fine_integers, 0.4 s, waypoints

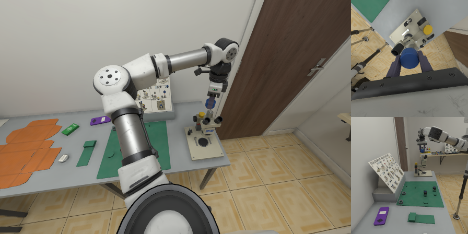R 657 -230 329, -1 1 -100, 90 -43 -1, 43. Base. Camera 250 -11 678, 69 -9 -72, -13 -99 0
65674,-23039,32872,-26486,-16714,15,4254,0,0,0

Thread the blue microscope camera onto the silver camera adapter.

65914,-24281,31072,-25933,-17756,2,3259,-3,7,3
